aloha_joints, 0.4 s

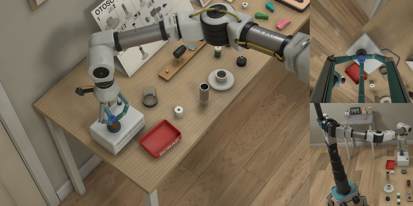R joints 75 41 -83 53 -98 80 -61, 662 -337 918, 0 0 -100, -31 -95 0, 20, tips 0 -17 198, 15 9 199, -12 8 199. Torso joints 463. Base. Camera 362 588 2350, 9 -57 -82, -99 -8 -6
[1.309, 0.724, -1.447, 0.922, -1.705, 1.405, -1.058, 0.12, 0.000, -0.017, 0.198, 0.015, 0.009, 0.199, -0.012, 0.008, 0.199, 0.463, 0.000, 0.000, 0.000]

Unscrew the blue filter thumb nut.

[1.317, 0.726, -1.464, 0.921, -1.690, 1.399, -2.136, 0.03, 0.000, -0.005, 0.195, -0.002, -0.002, 0.192, 0.002, 0.000, 0.193, 0.463, 0.000, 0.000, 0.000]
